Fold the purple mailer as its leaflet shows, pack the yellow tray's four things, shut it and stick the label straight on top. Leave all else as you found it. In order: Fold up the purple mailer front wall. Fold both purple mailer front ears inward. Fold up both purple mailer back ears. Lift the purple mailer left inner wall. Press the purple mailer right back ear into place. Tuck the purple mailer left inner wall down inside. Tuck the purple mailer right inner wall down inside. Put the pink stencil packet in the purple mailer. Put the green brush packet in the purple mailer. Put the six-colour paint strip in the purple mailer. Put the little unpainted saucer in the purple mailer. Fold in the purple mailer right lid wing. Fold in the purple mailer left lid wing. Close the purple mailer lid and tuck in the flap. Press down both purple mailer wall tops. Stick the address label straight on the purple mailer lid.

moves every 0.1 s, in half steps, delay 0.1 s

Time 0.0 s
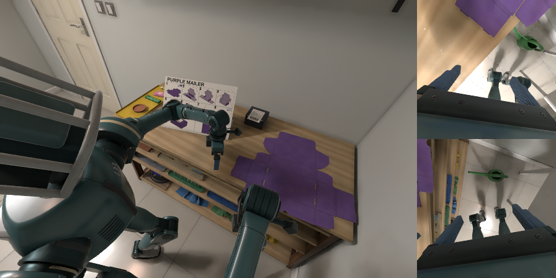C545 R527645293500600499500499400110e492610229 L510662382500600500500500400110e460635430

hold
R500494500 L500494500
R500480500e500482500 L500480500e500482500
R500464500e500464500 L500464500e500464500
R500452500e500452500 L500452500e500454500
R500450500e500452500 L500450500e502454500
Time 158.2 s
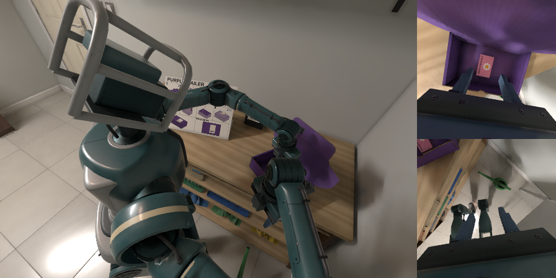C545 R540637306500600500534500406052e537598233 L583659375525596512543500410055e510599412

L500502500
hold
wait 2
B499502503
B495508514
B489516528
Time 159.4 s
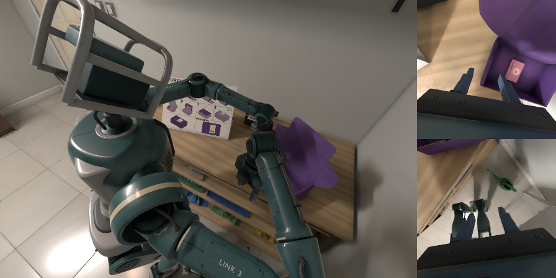C545 R530637329499600500548500412052e538598256 L563659404522596516557500417055e484599429

B484522541
B489515529
B495507514
hold
hold
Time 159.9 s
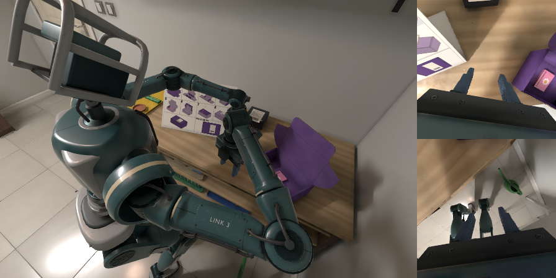C545 R519636347500600499559500419052e537598276 L541659426521596518567500426055e460599441

hold
hold
hold
hold
L452486510502488500500
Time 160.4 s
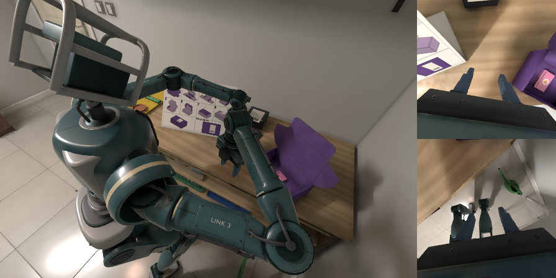C545 R519637347500600500559500419052e537598276 L542659426520596518567500426055e461599440

L405472523502478500500
L381460535502472498500
L384458538502470500500e420462568
L389452545502468500500e420460558
L394448554504466501500e419464550
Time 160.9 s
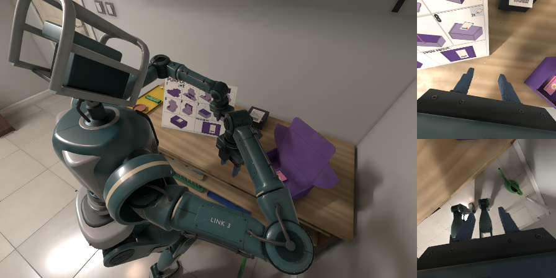C545 R519637347500600500559500419052e537598276 L518650432517596524581501441055e446593455

L401444563502464500500e416466543
L408442568502464500500
L415438575502464500500
L420436580502464500500
L425438585502462500500
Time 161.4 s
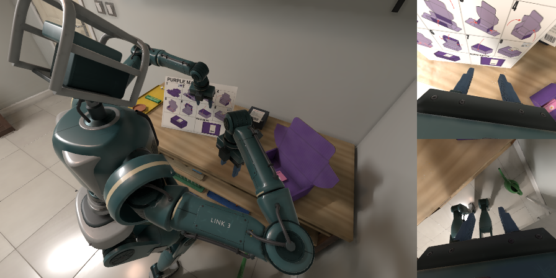C545 R519637347500600500559500419052e537598276 L493636449509595530595501469055e424585466

L429440590502462500500
L428444592502462500500e427486511
L428448594502462498500e430488507
L426456593502462498500e434496506
L424462595502462498500e439504504
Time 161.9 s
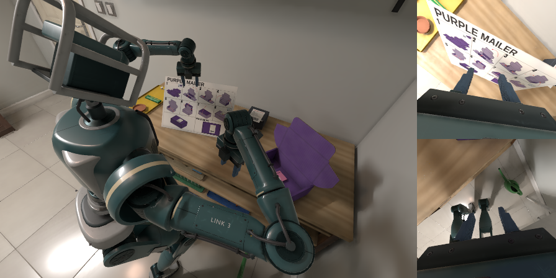C545 R519637347500600500559500419052e537598276 L474621473500595533600500502055e405581470

L422468595502464498500e441508503
L418474592500464498500e443512501
L415486589500464498500e445514499
L413494589500464500500e448516498
L411506587500466500500e452522498
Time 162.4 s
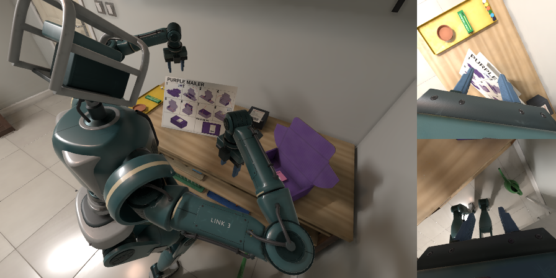C545 R519637347500600500559500419052e537598276 L453615497491595531594498534055e389584471

L410516583500468498500e450522496
L408530578500468498500
L409540574500470500500
L414554569498470500500
L417566564498472500500
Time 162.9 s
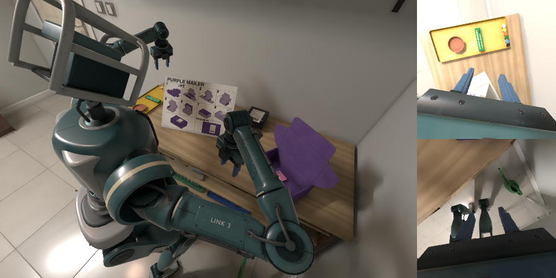C545 R519637347500600500559500419052e537598276 L429622518483595526580498560055e376590470

L422578556498474500500
L429588551500476500500
L438596547500478500500
L443600539498480500500
L450606534498482498500
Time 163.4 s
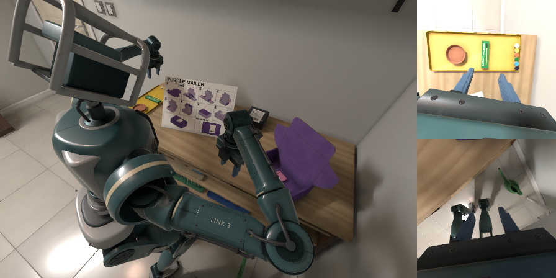C545 R519637347500600500559500419052e537598276 L410644531478596520564499577055e370598469

L457612529498484498500e504514501
L459616528498484500500
L466606525500484500500
L477568515500490500500
L493524505
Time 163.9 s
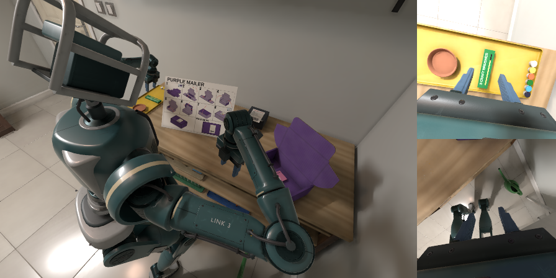C545 R519637347500600500559500419052e537598276 L399673539476596514552500586055e372603470

hold
hold
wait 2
L502500498
hold
hold
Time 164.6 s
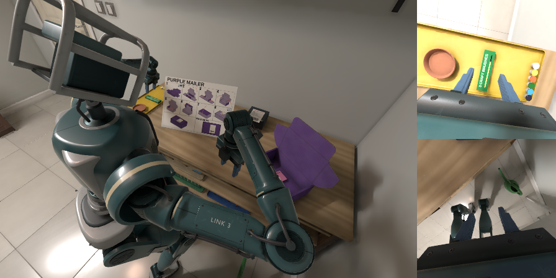C545 R519637347500600500559500419052e537598276 L399673539476596514552500586055e373604470

hold
L504534499
L508568499500502500500
L506578501
L504564501
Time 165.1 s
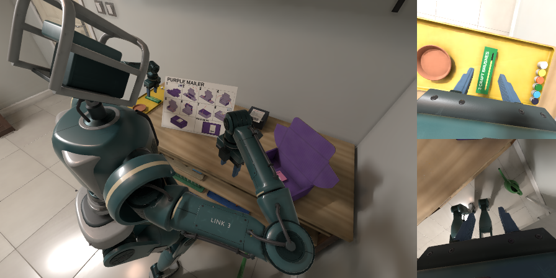C545 R519637347500600500559500419052e537598276 L400682539476596514552500585055e375605471

L502544498
L502528498
L500512500
hold
hold
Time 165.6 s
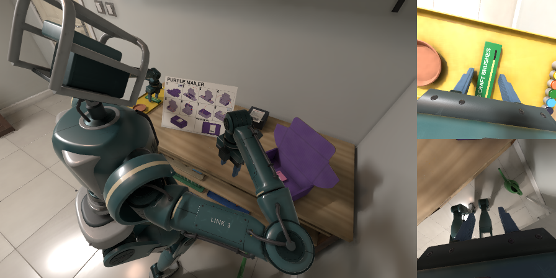C545 R519637347500600500559500419052e537598276 L401691539476596515552500585055e379609472

L500500500500500500497
hold
hold
L500500500500500500497
hold
L500500500500500500497
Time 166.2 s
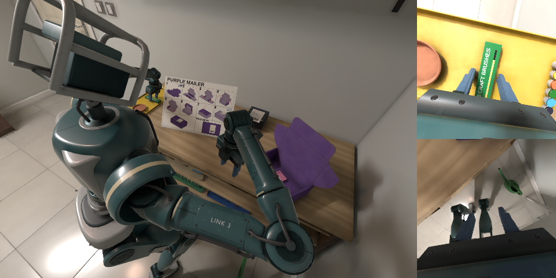C545 R519637347500600500559500419052e537598276 L401691539476596515552500585049e379609472

hold
L500500500500500500497
hold
L500500500500500500497
hold
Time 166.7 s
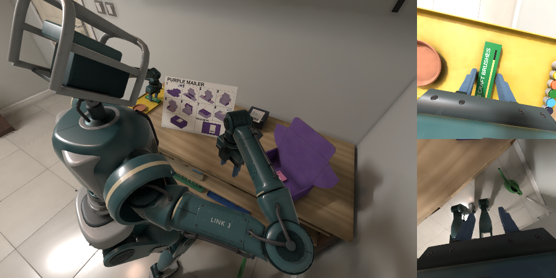C545 R519637347500600500559500419052e537598276 L401691539476596515552500585040e379609472

L500500500500500500497
hold
L500500500500500500497
hold
L500500500500500500497
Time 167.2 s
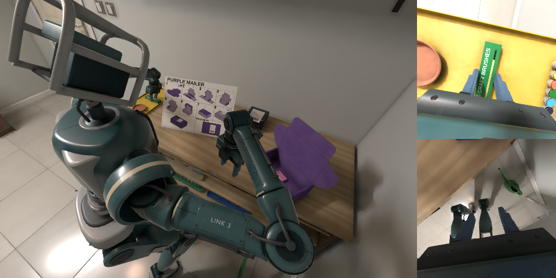C545 R519637347500600500559500419052e537598276 L401691539476596515552500585035e379609472

hold
L500500500500500500497
L500500500500500500497
L500500500500500500497
L500500500500500500497
L500500500500500500497
L500500500500500500497
L500496500
L500478500
L500456502
L500436502e480472497
L498422502498500500500
L500408500498500500497
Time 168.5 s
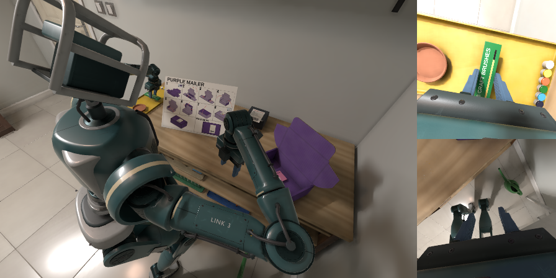C545 R519637347500600500559500419052e537598276 L401683539476596515552500585034e376606471

L498400500
L500396500
L500394502
L502394502
L500402502
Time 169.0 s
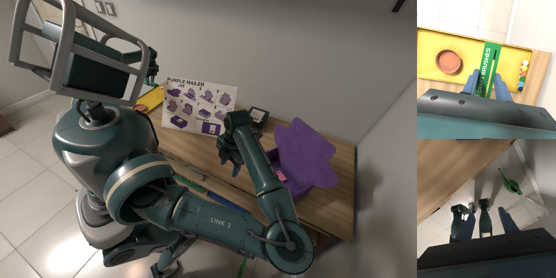C545 R519637347500600500559500419052e537598276 L401657539477596514553500585034e372600469

L500438500
L500476500
hold
hold
hold
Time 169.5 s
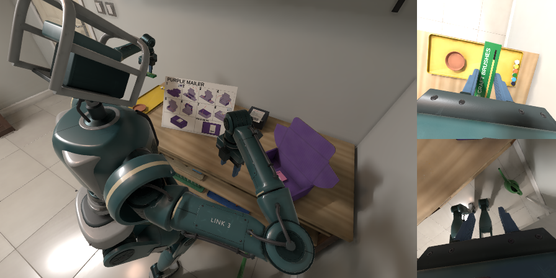C545 R519637347500600500559500419052e537598276 L400643539477596514553501585034e372597470

hold
L500502500
hold
L500502500
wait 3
B501498496
B504494485
B508488469
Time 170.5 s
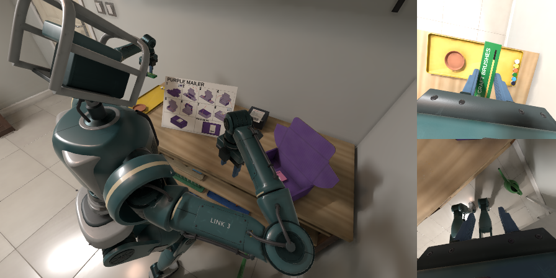C545 R520636346500600500558500419052e537598275 L402644539477596514553501585034e373598470

B512482453
B515477441
B516474433
B517473429
B517473428
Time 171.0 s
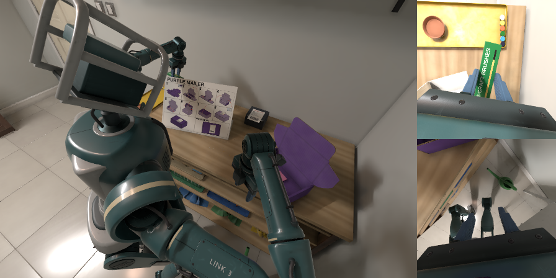C545 R530637321500600500541500409052e534598252 L453644534480596518569501573034e406598471

B516475433
B514478442
B511483455
B507489470
B503495486
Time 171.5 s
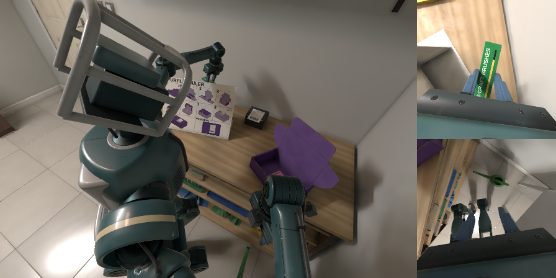C545 R536637293499600500521500402052e524598223 L505644517484596522582501557034e449597466

hold
hold
hold
hold
L522454489500510500500
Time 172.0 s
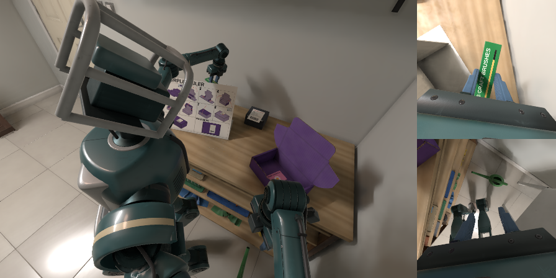C545 R536637292500600500520500402052e522598220 L507644516485596522583501556034e453598464

L544410479502520500500
L556388467502528500500
L553394458502530500500
L552408442502536500500
L551424423504540501500e511468492
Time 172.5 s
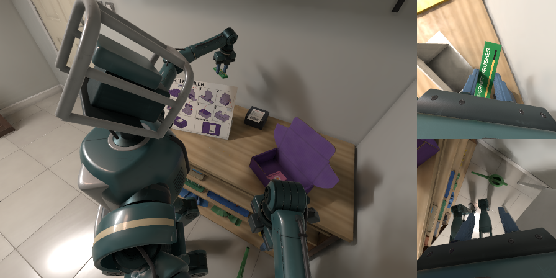C545 R536637292500600500520500402052e522598220 L517624510489596525592500540034e460591463

L548450404504544501500
L544474390502544500500
L541498383500542502500
L539514383500538502500
L537526382500536502500e509498497
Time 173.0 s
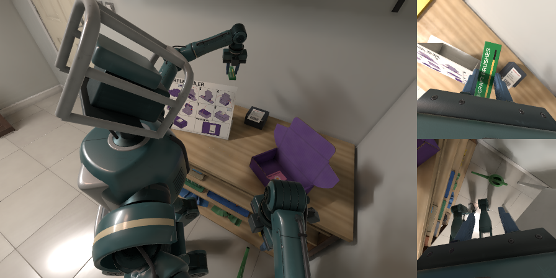C545 R536637292500600500520500402052e522598220 L529612485500595531600500502034e461587462

L537530382500532502500
L537532382498530502500
L539536383498528502500
L541538383498528500500
L543538383498526500500e552488478
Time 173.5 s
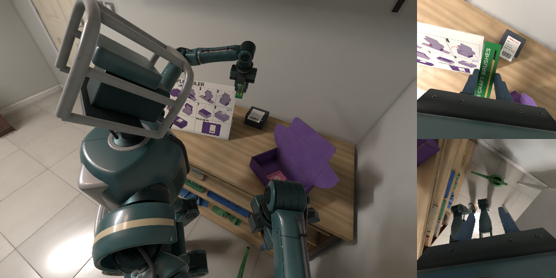C545 R536637292500600500520500402052e522598220 L540620451508595531596501471034e467587460

L543538385498526502500
L545536388498524502500
L547540388498524500500
L546540390498524500500
L546540390498524500500e573500449
